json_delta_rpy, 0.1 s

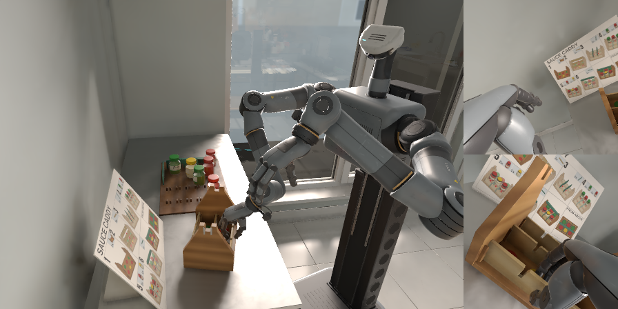R 560 -52 52, 7 -4 -100, 88 -47 8, 16, tips 16 31 124, 25 63 125, 6 63 125, -13 41 62. L 568 188 398, 0 0 -100, -100 0 0, 96, tips 17 13 122, 29 -106 123, 6 -107 125, -18 -107 121. Camera 947 724 811, -39 -80 -45, -90 43 2

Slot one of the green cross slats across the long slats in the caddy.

{"right": {"position": {"x": 0.0, "y": 0.0, "z": 4.9}, "grip": 0.18}}
